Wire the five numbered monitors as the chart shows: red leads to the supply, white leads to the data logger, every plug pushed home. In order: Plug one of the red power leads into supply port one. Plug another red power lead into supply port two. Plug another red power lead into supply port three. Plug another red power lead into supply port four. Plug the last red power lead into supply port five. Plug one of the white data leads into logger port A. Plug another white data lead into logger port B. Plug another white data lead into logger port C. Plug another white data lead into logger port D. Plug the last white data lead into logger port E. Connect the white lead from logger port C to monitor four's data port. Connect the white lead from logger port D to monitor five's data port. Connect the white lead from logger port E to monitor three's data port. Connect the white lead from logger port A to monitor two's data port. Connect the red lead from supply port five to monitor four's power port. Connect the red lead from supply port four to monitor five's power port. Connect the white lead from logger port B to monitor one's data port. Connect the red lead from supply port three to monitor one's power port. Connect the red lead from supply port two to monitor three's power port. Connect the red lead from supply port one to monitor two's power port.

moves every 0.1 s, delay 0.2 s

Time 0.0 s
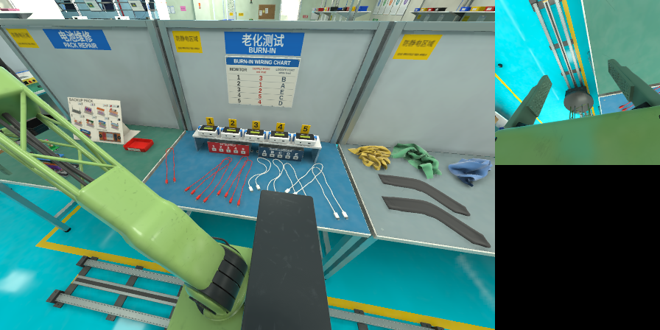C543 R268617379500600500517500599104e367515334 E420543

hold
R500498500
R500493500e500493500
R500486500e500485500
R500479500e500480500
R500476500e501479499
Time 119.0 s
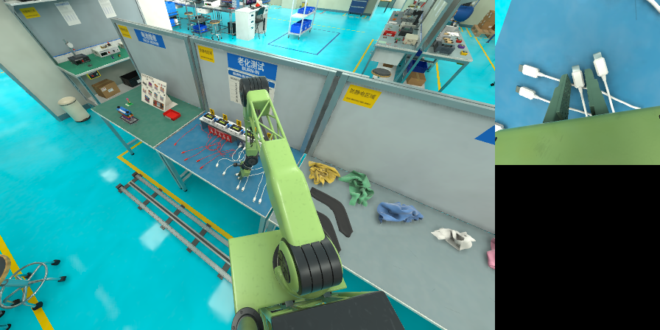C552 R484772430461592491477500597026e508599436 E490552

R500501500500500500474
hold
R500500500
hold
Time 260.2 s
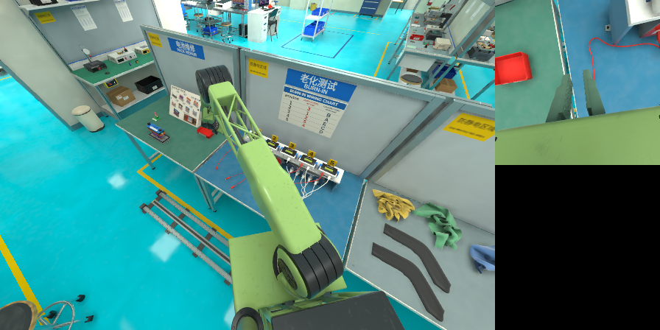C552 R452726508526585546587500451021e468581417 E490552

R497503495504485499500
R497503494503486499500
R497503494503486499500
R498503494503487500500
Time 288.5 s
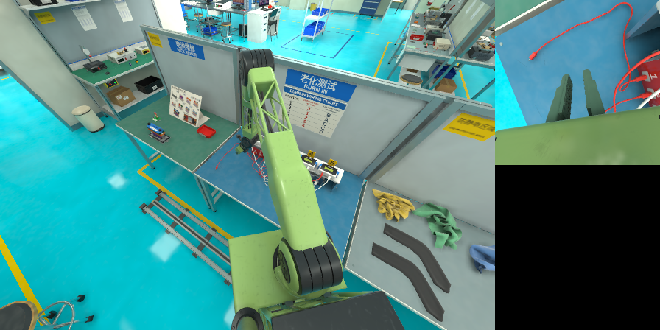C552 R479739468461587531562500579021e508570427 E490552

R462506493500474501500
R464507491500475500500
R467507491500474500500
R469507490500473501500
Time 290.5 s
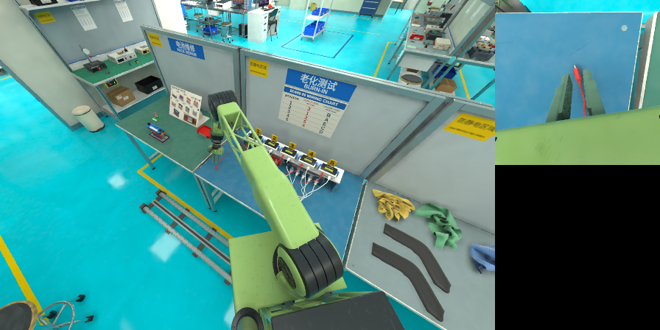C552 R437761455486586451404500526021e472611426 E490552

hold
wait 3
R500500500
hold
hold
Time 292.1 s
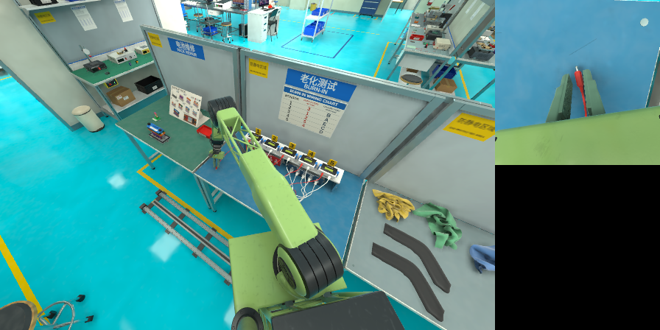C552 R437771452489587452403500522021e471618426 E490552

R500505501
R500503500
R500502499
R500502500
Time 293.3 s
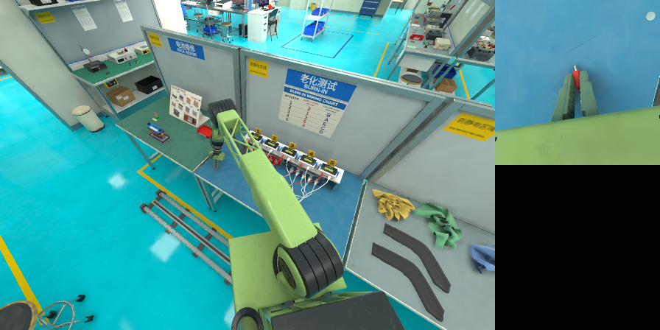C552 R437774453489587452403500522011e471621427 E490552

R500493500
R499485500500501500500
R494475502500505500500
R489468504499510500500
R484461506499517500500
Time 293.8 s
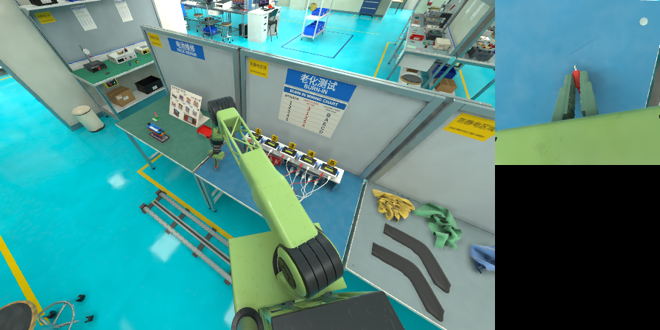C552 R437769453488587452403500524011e471618426 E490552

R481459508500523500500
R485465508500527500500
R491475508500530500500
R497485510500531500500
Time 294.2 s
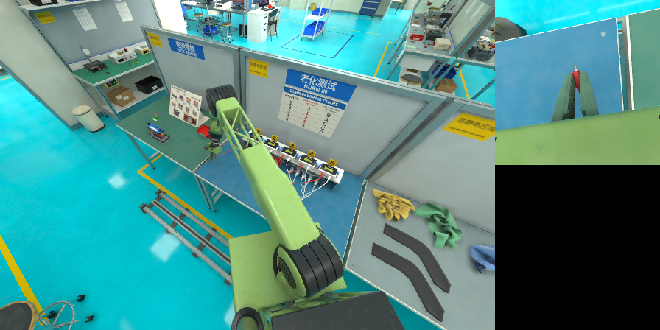C552 R429752456475587457414500551011e472603425 E490552

R502490511500531501500
R506493513500531501500
R510493516500531500500
R514492517500531500500
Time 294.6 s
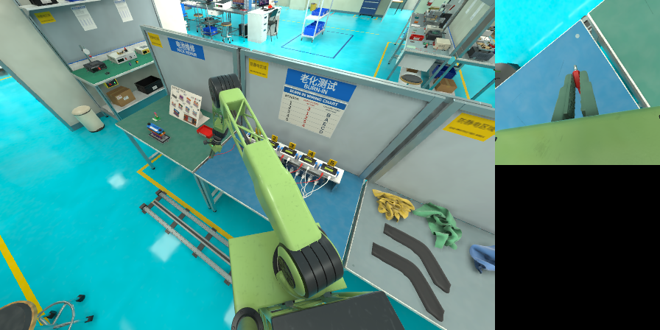C552 R429746460458587473448500585011e477591424 E490552

R517493517500531500500
R521493518500531500500
R525493518500531500500
R527493517500529499500
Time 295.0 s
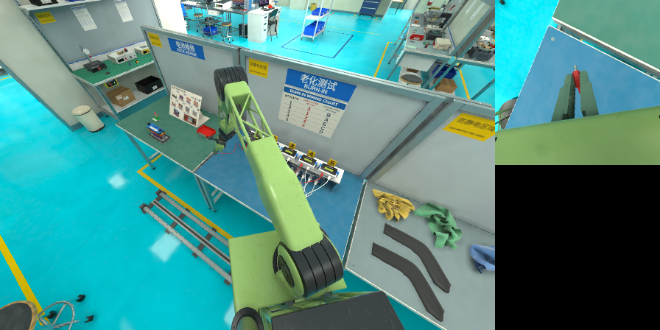C552 R435743468450587496493501600011e484584425 E490552

R528494516501527499500
R529495514501525500500
R531495512500524500500
R531494512500524500500
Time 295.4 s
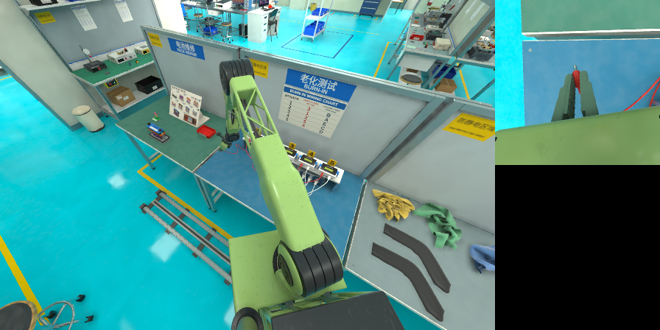C552 R448740475453587518537500593011e490577425 E490552

R532495510500523499500
R533496508500522499500
R535496507500523500500
R537495505500523500500
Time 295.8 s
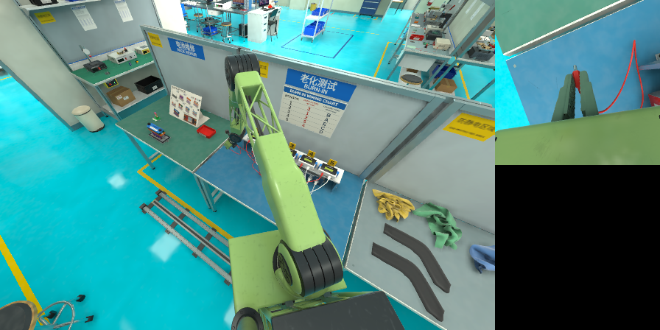C552 R462737480463587533567501574011e496573425 E490552

R538495504500523499500
R541495502500524499500
R544495499501525499500
R548496496501526500500
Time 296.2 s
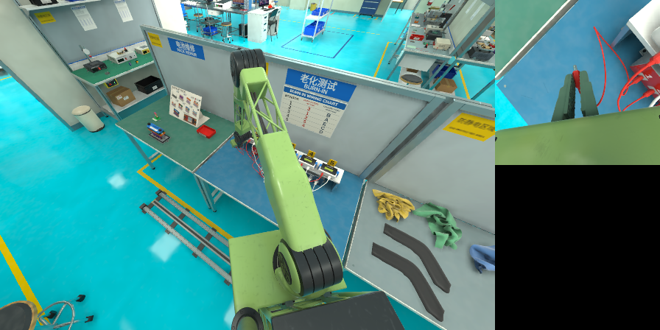C552 R479735482476587544589501546011e501569425 E490552

R553496493500529500500
R557495490500531499500
R557496486500531499500
R556497483500531499500
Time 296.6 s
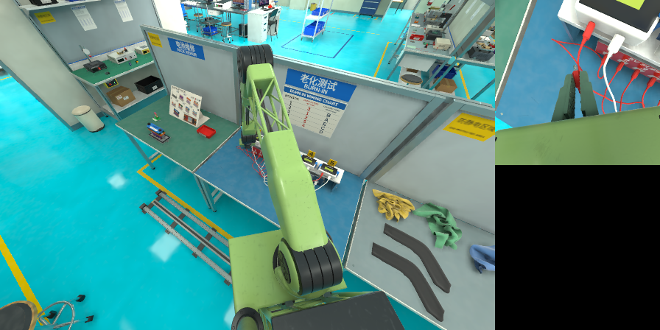C552 R501733479496587550600501506011e508566425 E490552

R550502486500528499500
R542507490500524499500
R533513497499520500500
R524514503500516500500
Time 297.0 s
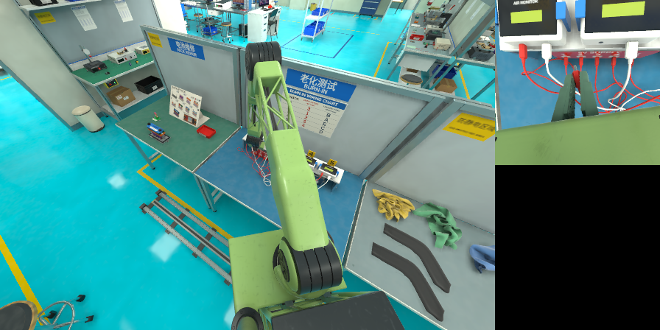C552 R525733473518587547593501463011e515564426 E490552

R514510506500509499500
R507504505500503499500
R504501504500501500500
R502500502
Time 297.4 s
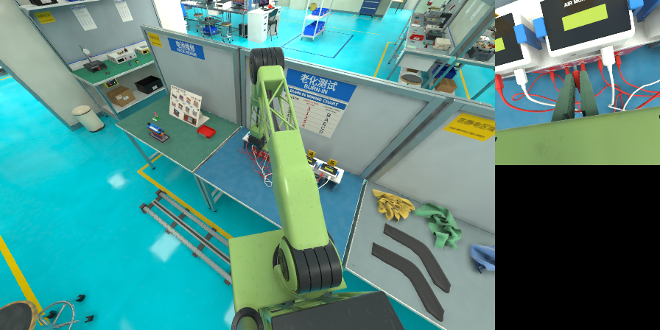C552 R534738474527587542584500445011e519569429 E490552

hold
R500500500
hold
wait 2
R500500501
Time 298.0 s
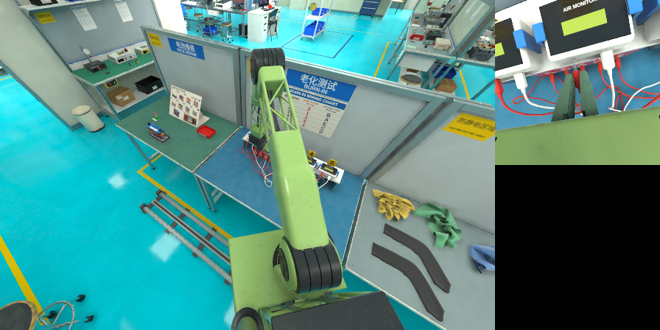C552 R535738474527587542584500445011e520569429 E490552

R501500502
R503500503500501500500
R504499504
R503499505
R502500505
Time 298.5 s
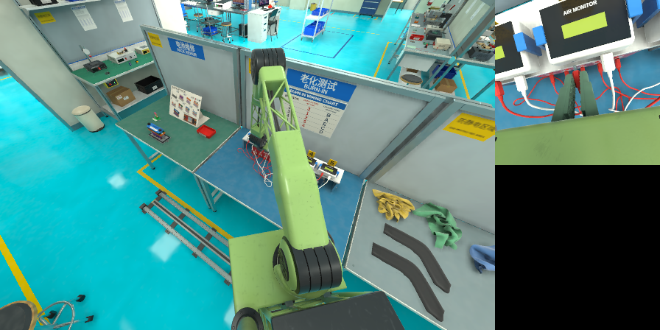C552 R536738475528587541583500444011e521569429 E490552

R503500505
R504500505
R504500506
R504500507
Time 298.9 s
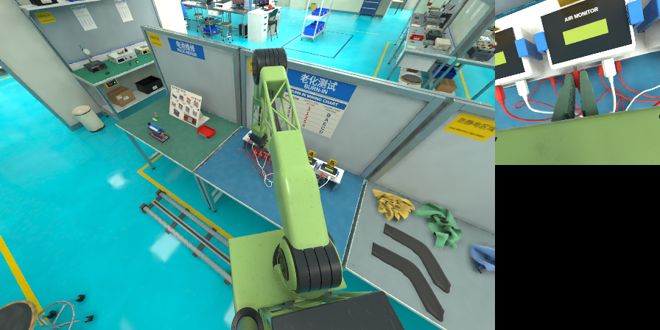C552 R537738477527587541583500444011e522570430 E490552

R505500508
R505500508
R504500506
hold
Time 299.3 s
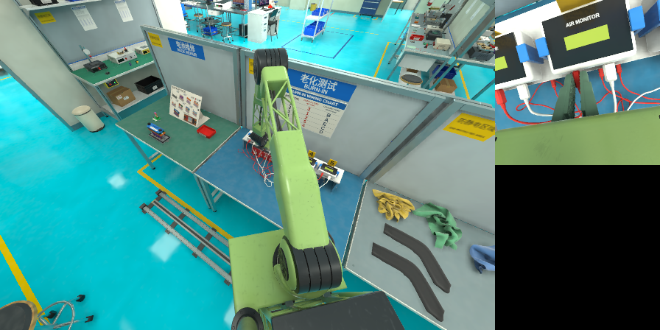C552 R537738478527587540583500444011e523570430 E490552

hold
R503500505
R502500503
R501500502
R501500501
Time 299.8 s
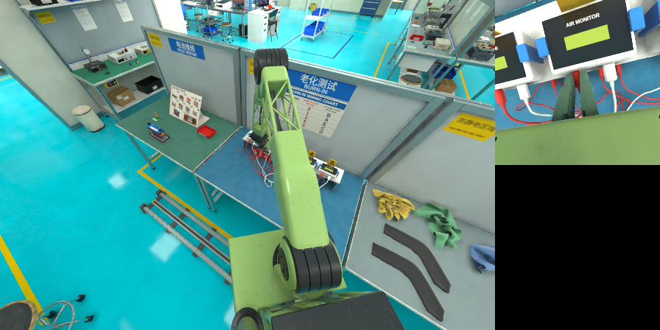C552 R538738479527587540583500444011e523570430 E490552

hold
hold
R500500500500500500500
hold
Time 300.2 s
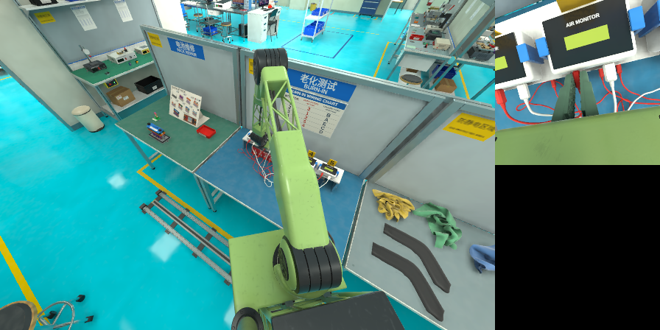C552 R537738478527587541583500445011e523570430 E490552

hold
hold
R500500500500500500510
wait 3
R500498499
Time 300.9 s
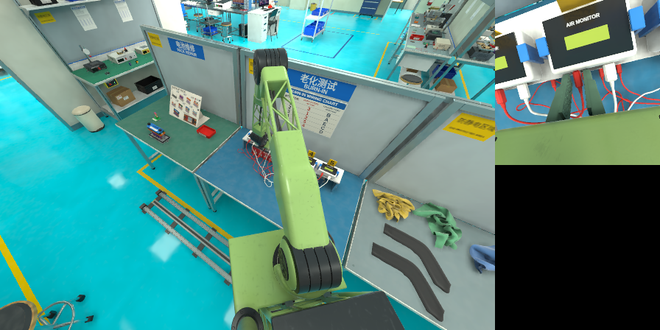C552 R537738478527587541583500445021e523570430 E490552

R499494497
R496488493501500500500
R489483485
R481480477501500499540
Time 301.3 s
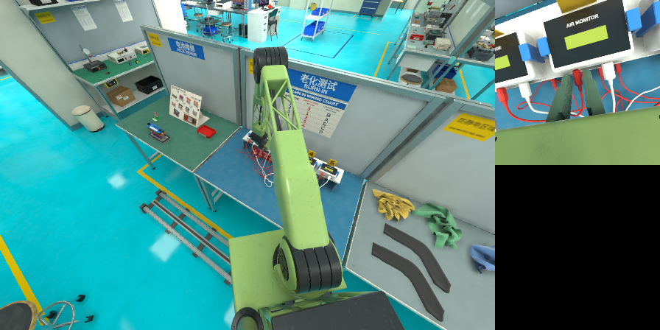C552 R537736477527587541583500445021e523568429 E490552

R472479474502500498540
R465480473503500498540
R461479475503500497540
R460479477504501497540
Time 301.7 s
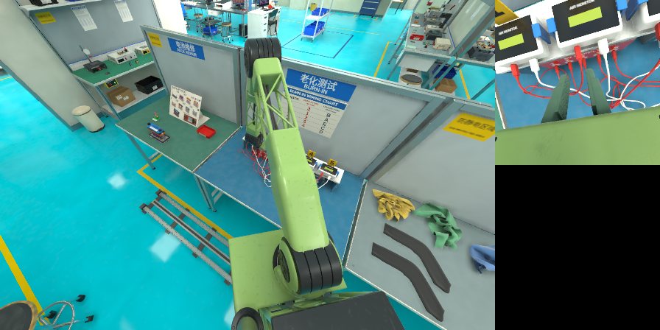C552 R527727467528585544583501445035e514560424 E490552

R462480480504501497540
R466483482504500497533
R472486485503500498500
R479489489502500498500
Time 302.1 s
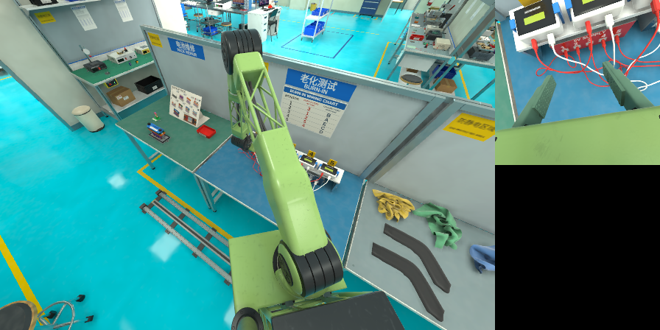C552 R510718458532581549583501444092e496553415 E490552

R487493493
R493497496
R497499498
hold
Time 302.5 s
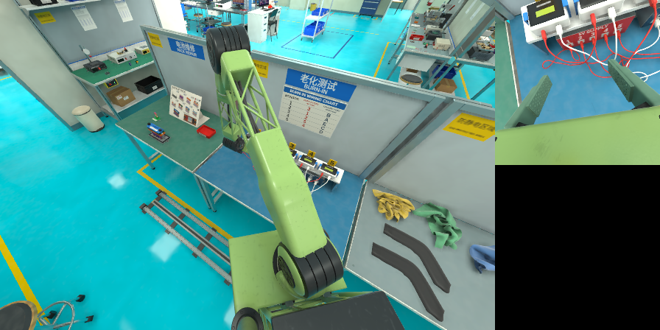C552 R501714453534579551583500445104e485549410 E490552

R500500500
hold
R500500500501500500500
hold
hold
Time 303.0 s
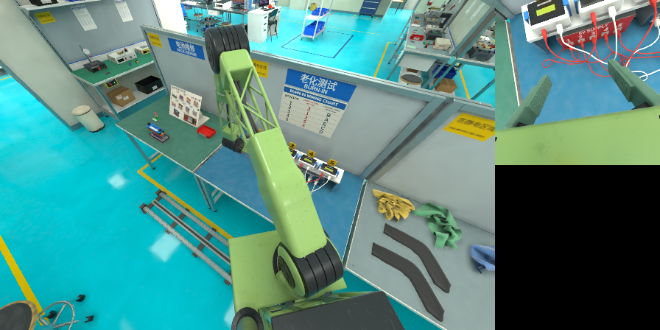C552 R501714453534579551583500444104e484549409 E490552

hold
hold
hold
hold
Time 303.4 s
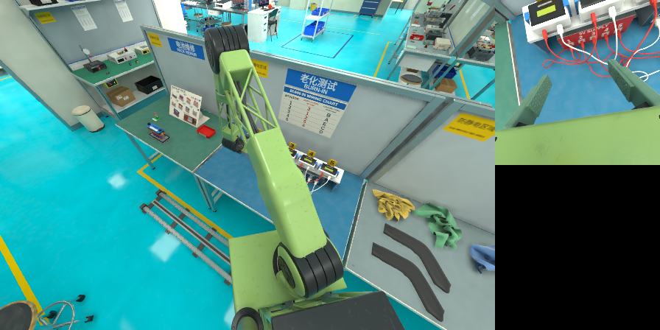C552 R501714453534579552583501444104e484549409 E490552

hold
hold
hold
hold
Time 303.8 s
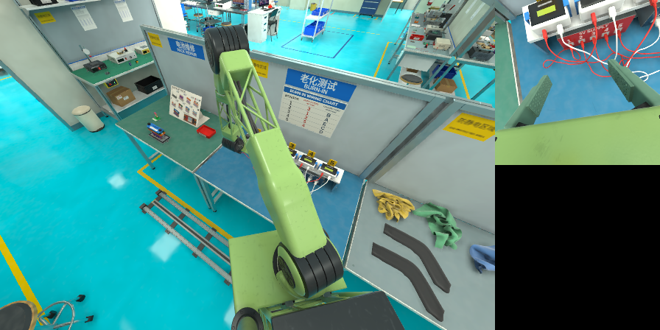C552 R501714453534579552583501445104e484549409 E490552

done
